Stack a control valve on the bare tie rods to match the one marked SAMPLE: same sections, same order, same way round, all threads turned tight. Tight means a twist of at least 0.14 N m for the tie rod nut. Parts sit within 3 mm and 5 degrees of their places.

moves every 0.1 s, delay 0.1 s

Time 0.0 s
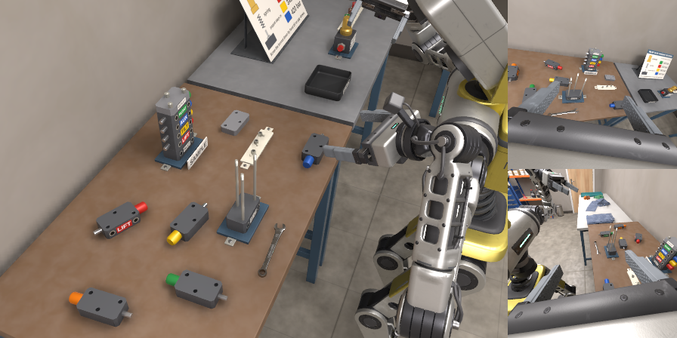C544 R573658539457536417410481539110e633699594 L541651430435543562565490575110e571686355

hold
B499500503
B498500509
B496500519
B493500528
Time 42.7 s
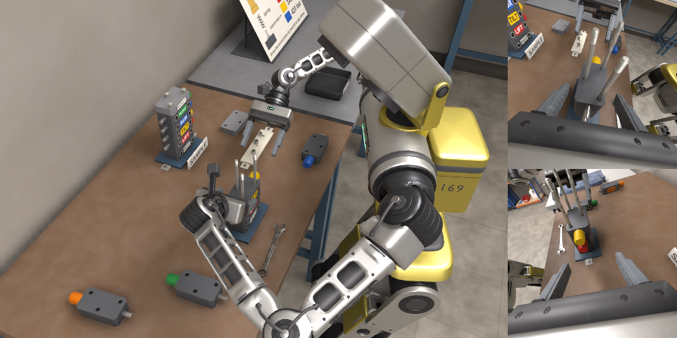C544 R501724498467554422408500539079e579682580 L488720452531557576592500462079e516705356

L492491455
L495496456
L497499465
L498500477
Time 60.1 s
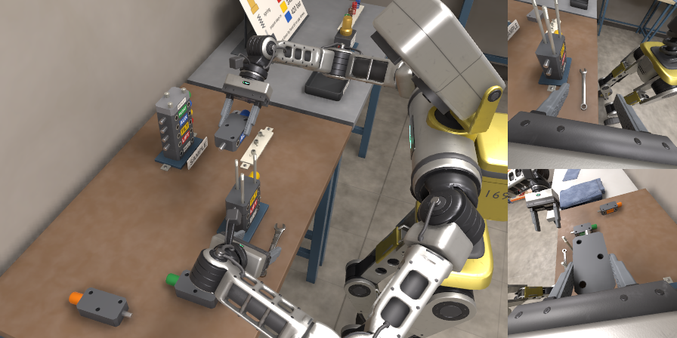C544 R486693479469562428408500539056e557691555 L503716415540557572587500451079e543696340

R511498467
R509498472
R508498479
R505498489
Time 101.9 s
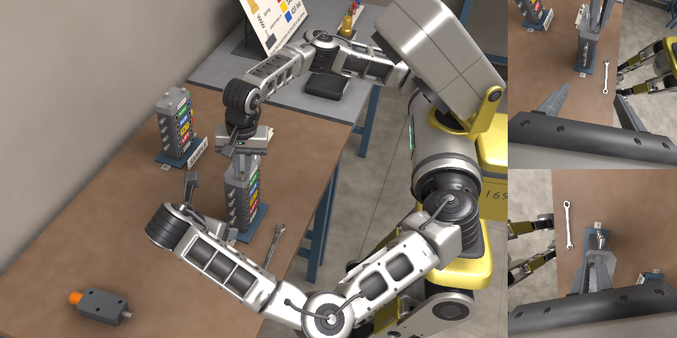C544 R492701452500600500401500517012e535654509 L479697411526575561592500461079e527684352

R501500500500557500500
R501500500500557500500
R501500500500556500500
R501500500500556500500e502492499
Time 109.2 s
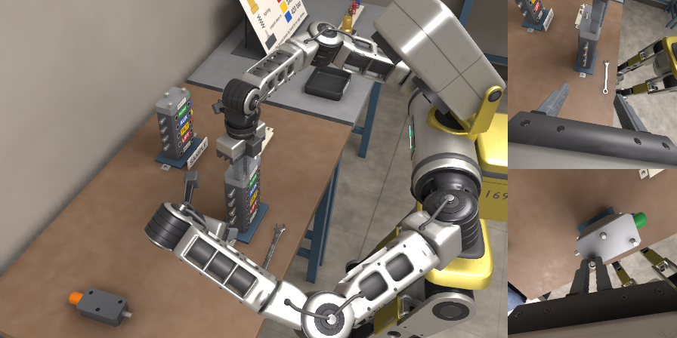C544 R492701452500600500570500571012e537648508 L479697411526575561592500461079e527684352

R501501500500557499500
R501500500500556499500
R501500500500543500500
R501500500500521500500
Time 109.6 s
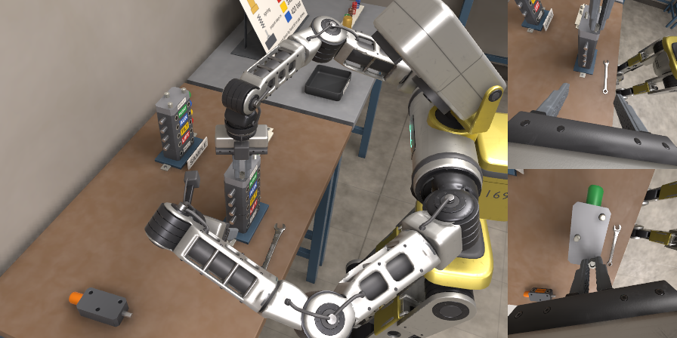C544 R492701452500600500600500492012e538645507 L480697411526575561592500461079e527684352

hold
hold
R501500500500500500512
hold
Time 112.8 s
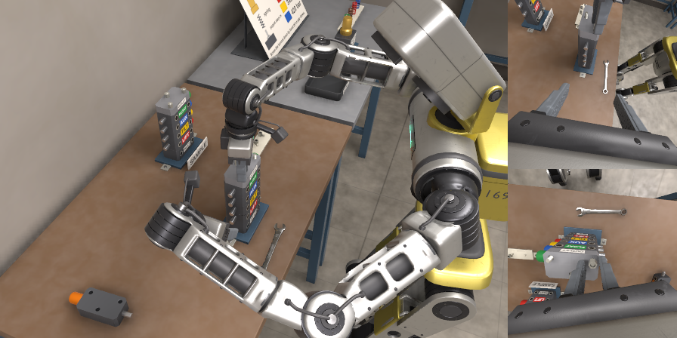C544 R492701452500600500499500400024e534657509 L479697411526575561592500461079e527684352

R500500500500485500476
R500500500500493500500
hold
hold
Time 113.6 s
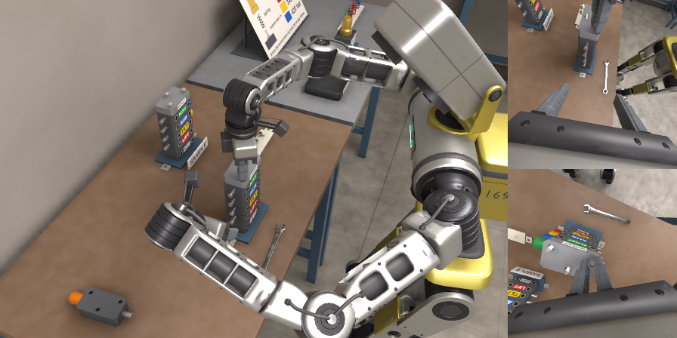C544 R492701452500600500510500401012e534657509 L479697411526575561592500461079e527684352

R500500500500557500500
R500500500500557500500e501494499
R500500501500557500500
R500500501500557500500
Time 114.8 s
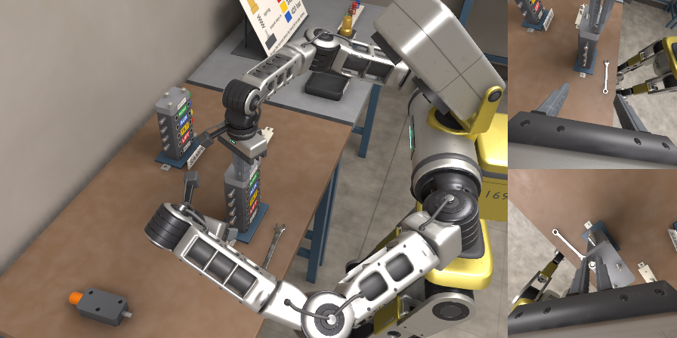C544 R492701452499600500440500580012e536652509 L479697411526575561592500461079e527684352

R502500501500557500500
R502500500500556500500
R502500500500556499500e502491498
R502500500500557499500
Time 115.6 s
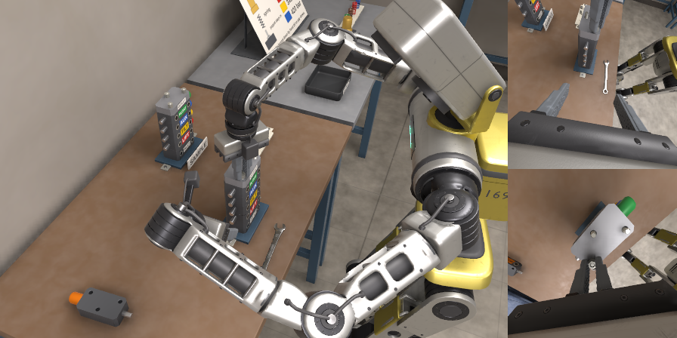C544 R492701452499600500590501544012e537647508 L479697411526575561592500461079e527684352

R501500500500552500500
R501500500500533500500
hold
hold
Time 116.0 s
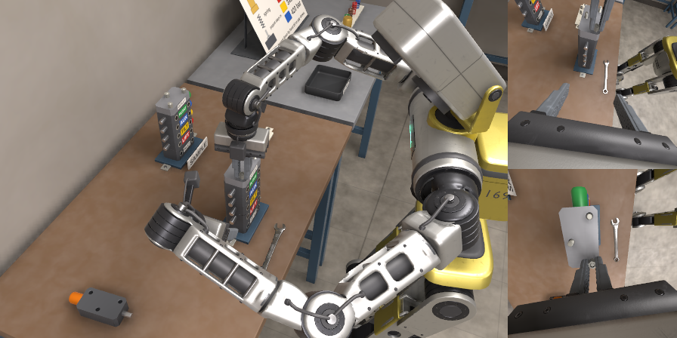C544 R492701452500600500597500475012e538644508 L479697411526575561592500461079e527684352

hold
R501500500500500500512
hold
hold
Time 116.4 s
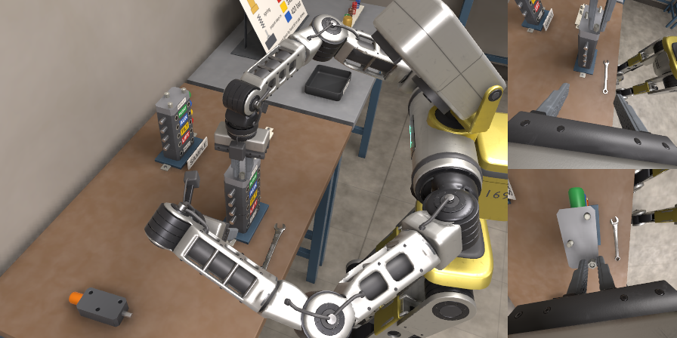C544 R492701452500600500597500474024e538644508 L479697411526575561592500461079e527684352

hold
R499500500500487500500
R499500500500463500500
R500500500500447499500
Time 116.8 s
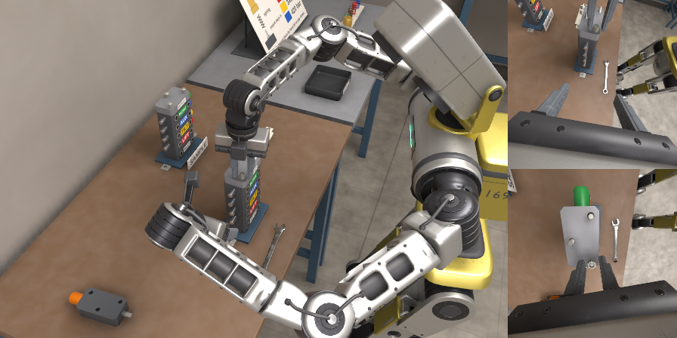C544 R492701452500600500599500490024e538645508 L479697411526575561592500461079e527684352

R500500500500443500500
R500500500500442500500
R500500500500442500500
R500500500500442500500
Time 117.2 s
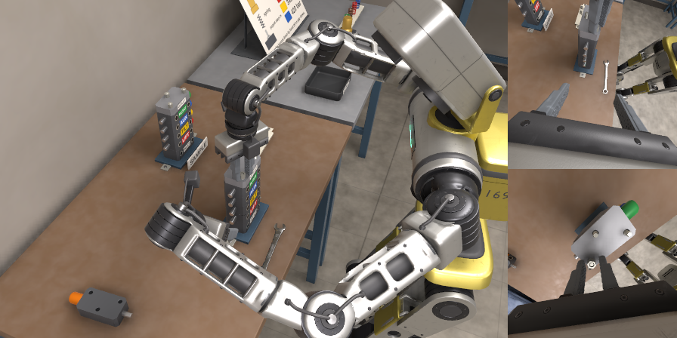C544 R492701452500600500572500570024e537648509 L479697411526575561592500461079e527684352

R500500500500442500500
R500500500500442500500
R500501500500443500500
R500500500500443500500
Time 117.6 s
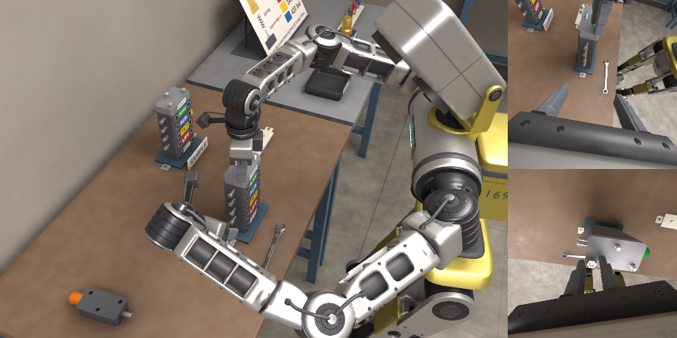C544 R492701452500600500491500600024e536651509 L479697411526575561592500461079e527684352

R500500500500442500500
R500500499500442500500
R500500500500442500500
R500500500500442500500
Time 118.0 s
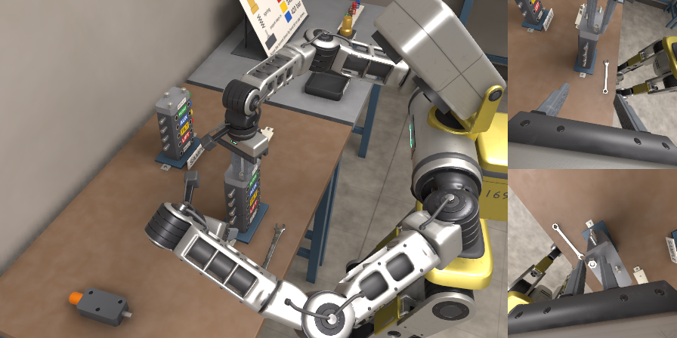C544 R492701452500600500417500556024e535653509 L479697411526575561592500461079e527684352

R500500500500442500500
R500500500500442500500
R500500500500442500500
R500500500500443500500
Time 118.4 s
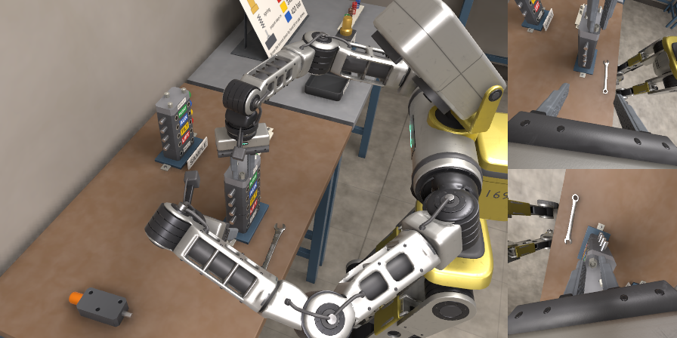C544 R492701452500600500404500471024e535655509 L479697411526575561592500461079e527684352

R500500500500443500500
R500500500500442500500
R500500500500442500500
R500500500500448500500
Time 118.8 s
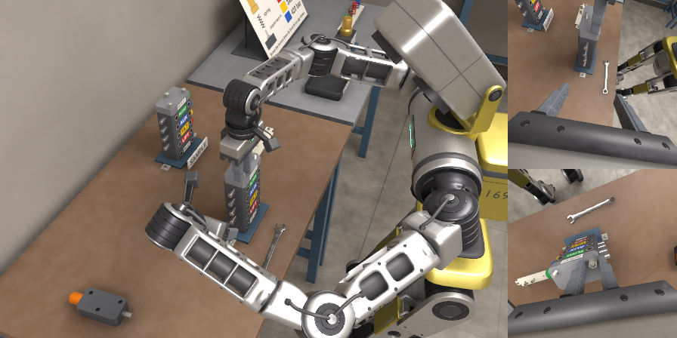C544 R492701452500600500462500407024e535657509 L479697411526575561592500461079e527684352

R500500500500457500500
R500500500501469500500
R500500500501480500500
R500500499500489500476
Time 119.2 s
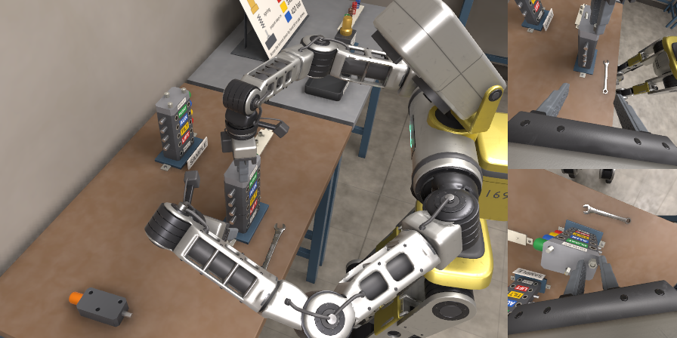C544 R492701452500600500520500402024e534657509 L479697411526575561592500461079e527684352

R500500500
hold
hold
R500500500500513500500
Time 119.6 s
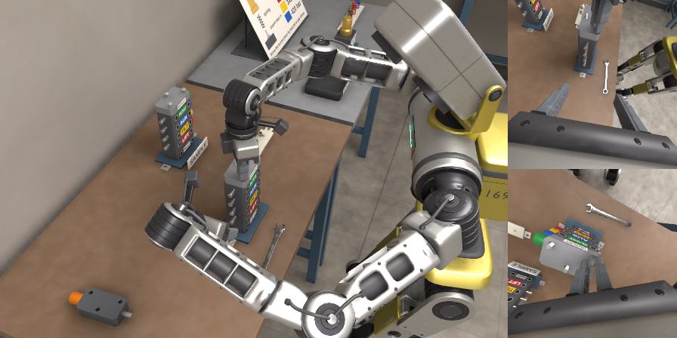C544 R492701452500600500526500403012e534658509 L479697411526575561592500461079e527684352

R500501500500536500500
R500501500500552500500
R500501500500556500500
R500501500500557500500
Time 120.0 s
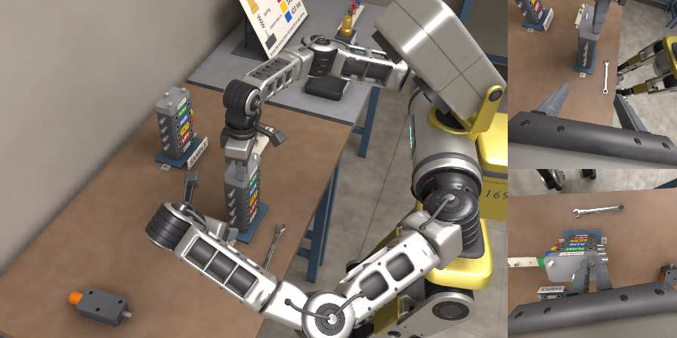C544 R492701452500600500468500405012e534657509 L480697411526575561592500461079e527684352

R500501500500557500500
R500501501500557500500
R500501501500557500500e502494501
R501501501500557500500
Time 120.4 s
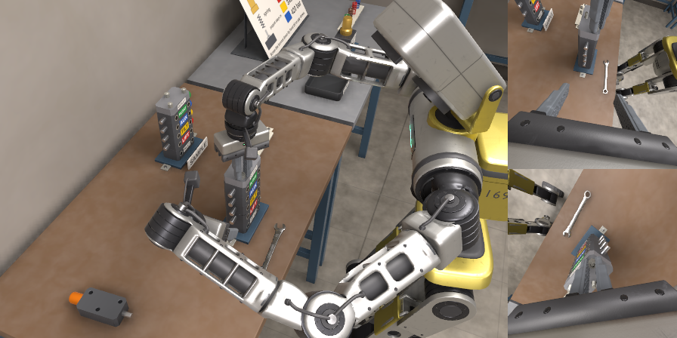C544 R492701451500600500407500463012e535656509 L479697411526575561592500461079e527684352

R501501501500557500500
R501501501500556500500
R501501501500556500500
R501501501500557500500
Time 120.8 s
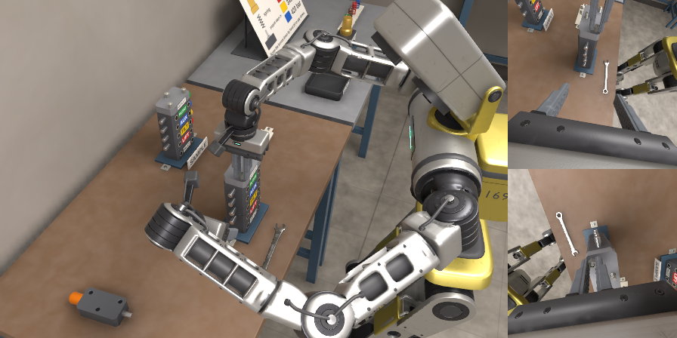C544 R492701451500600500412500547012e535654509 L479697411526575561592500461079e527684352

R501501501500557500500
R501501501500557500500
R502501501500557499500
R502501501500557499500
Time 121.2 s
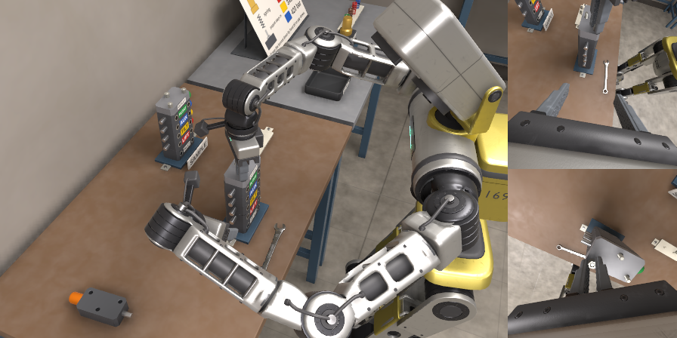C544 R492701452499600500480500598012e536652509 L479697411526575561592500461079e527684352

R502501500500556499500
R502501500500556499500
R502501500500557499500
R502501500500557500500
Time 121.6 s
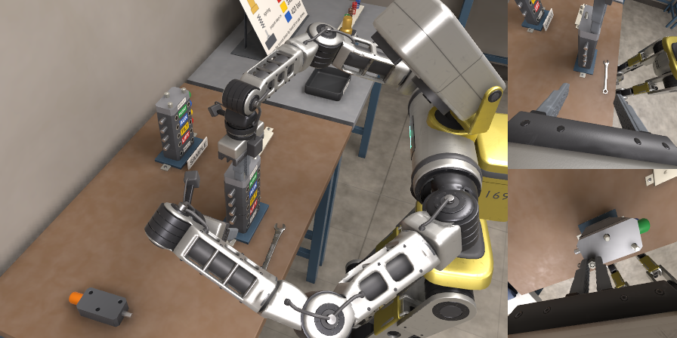C544 R492701452500600500562500578012e536650509 L479697411526575561592500461079e527684352

R501501500500556500500
R501501500500556499500
R501501500500557499500e503490497
R501501500500544499500
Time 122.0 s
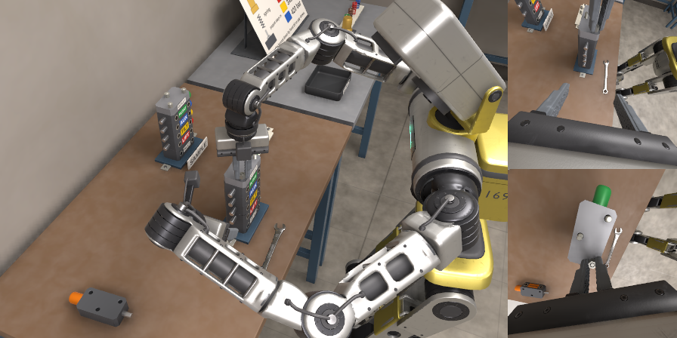C544 R492701452500600500600500503012e537647508 L480697411526575561592500461079e527684352

R501500500500521500500
hold
hold
hold
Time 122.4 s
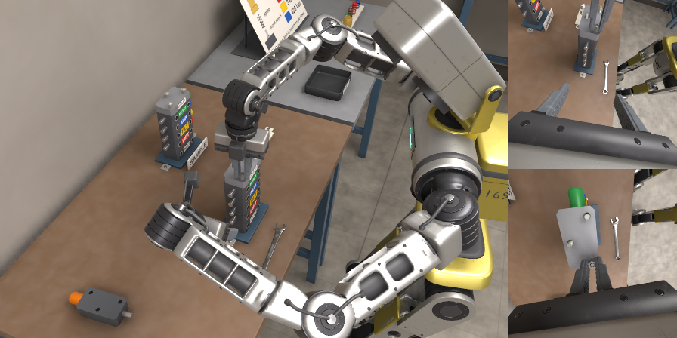C544 R492701452500600500596500473012e538644508 L479697411526575561592500461079e527684352

R501500500500499500512
hold
R500500500
hold
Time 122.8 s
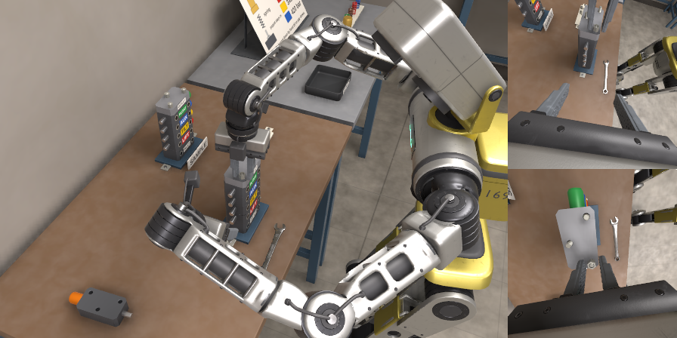C544 R492702452500600500597500474024e538644508 L480697411526575561592500461079e527684352

R499500500500487500500
R500500500500463500500
R500500500500447500500
R500500500500443500500
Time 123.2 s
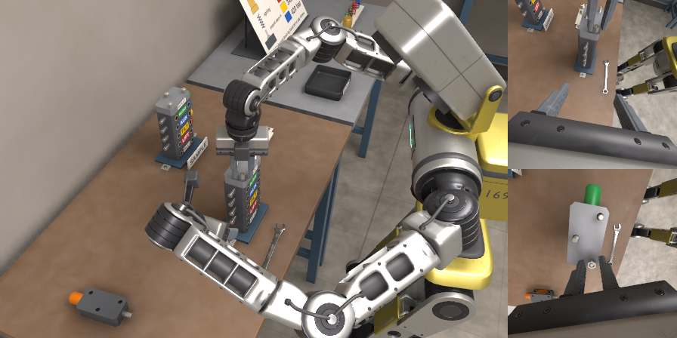C544 R492702452500600500599500511024e538646508 L479697411526575561592500461079e527684352

R500500500500443500500
R500500500500442500500
R500500500500442500500
R500500500500442500500
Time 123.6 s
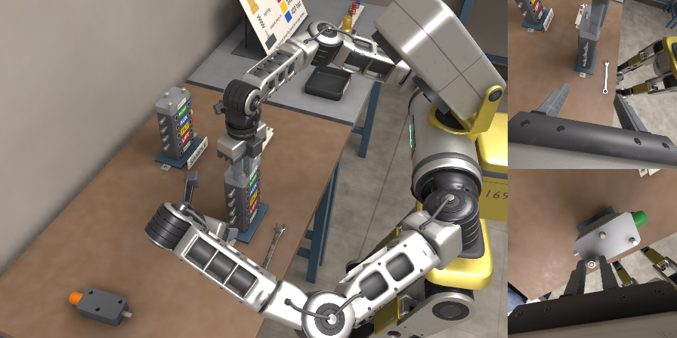C544 R492702452500600500554500584024e537649509 L479697411526575561592500461079e527684352

R500500500500442500500
R500501500501442500500
R500500499500442500500
R500500499500442500500
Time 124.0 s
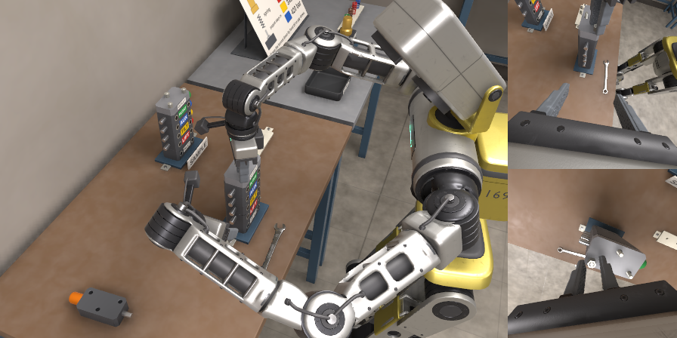C544 R492702452500600500469500595024e536652509 L479697411526575561592500461079e527684352

R500500500500443500500
R500500500500443500500
R500500500500442500500
R500500500500442500500
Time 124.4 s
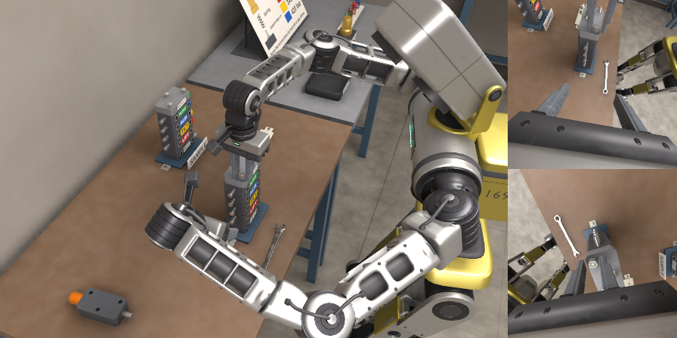C544 R492701452500600500407500536024e535654509 L479697411526575561592500461079e527684352

R500500500500442500500
R500500500500442500500
R500500500500442500500
R500500500500442500500
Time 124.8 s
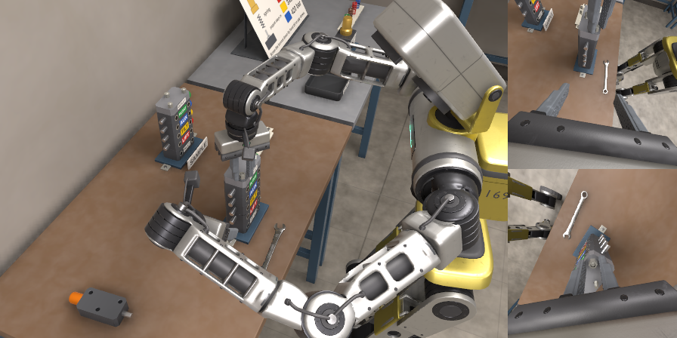C544 R492702452500600500413500450024e535655509 L479697411526575561592500461079e527684352

R500500500500442500500
R500500500500443500500
R500500500500448500500
R500500500501457500500
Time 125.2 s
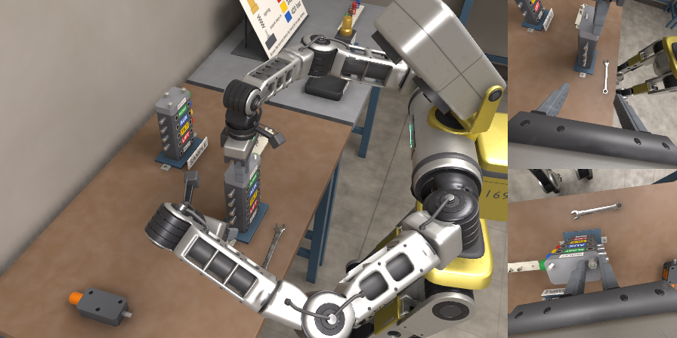C544 R492702452500600500482500402024e535657509 L479697411526575561592500461079e527684352

R500500500501469500500
R500500500500480500500
R500500500500490500476
R500500500500496500500
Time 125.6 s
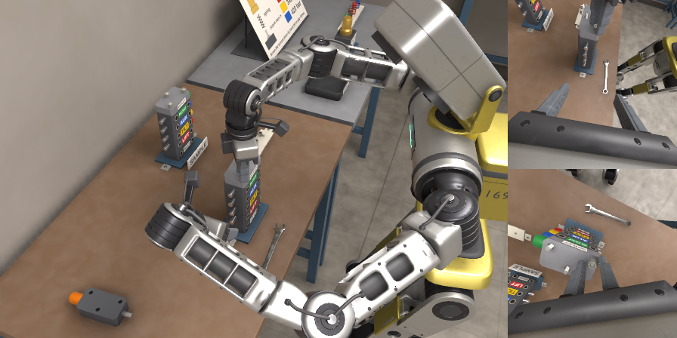C544 R492701452500600500524500403019e534658509 L479697411526575561592500461079e527684352

hold
hold
R500500500500514500500
R500501500500537500500
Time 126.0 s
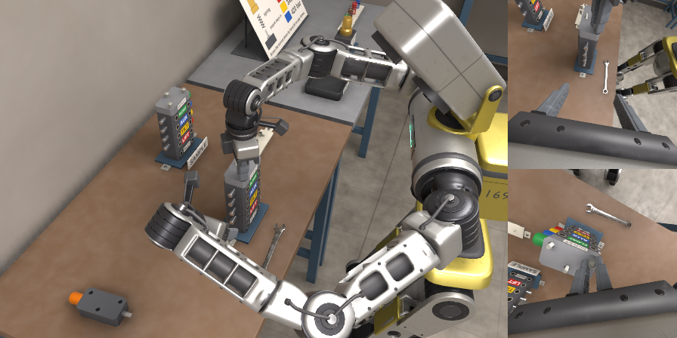C544 R492701452500600500523500403012e534658509 L479697411526575561592500461079e527684352

R500501500500552500500
R500501500500556500500
R500501500500556500500
R500501501500557500500
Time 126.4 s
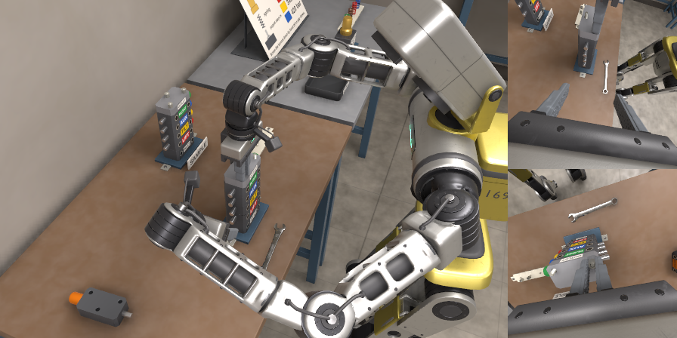C544 R492702452500600500449500414012e535657509 L479697411526575561592500461079e527684352

R500501501500557500500
R500501501500557500500
R500501501500557500500e502494501
R501501501500557500500
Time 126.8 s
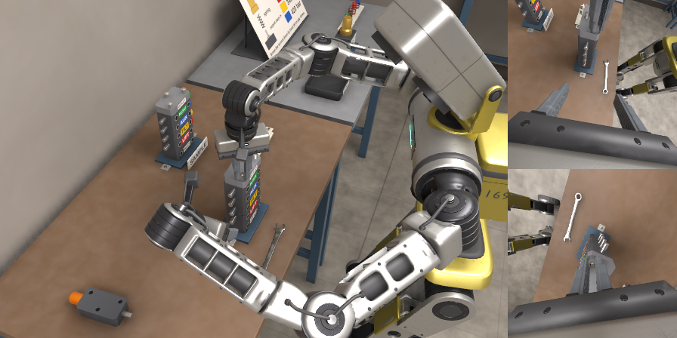C544 R492702451500600500401500484012e535656509 L479697411526575561592500461079e527684352

R501501501500557500500
R501501501500556500500
R501501501500556500500
R501501501500557500500
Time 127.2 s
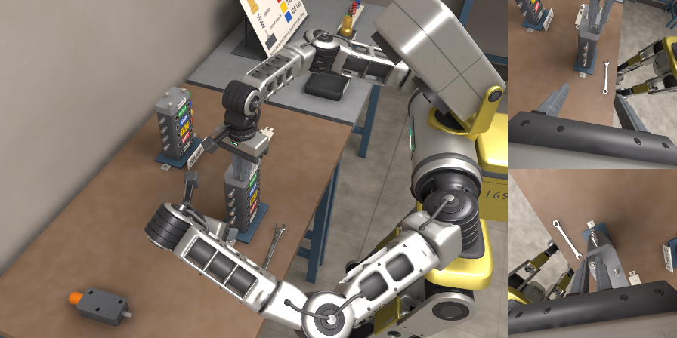C544 R492702451500600500424500565012e535653509 L479697411526575561592500461079e527684352

R502501501500557500500
R502501501500557500500
R502501501500557499500
R502501500500557499500
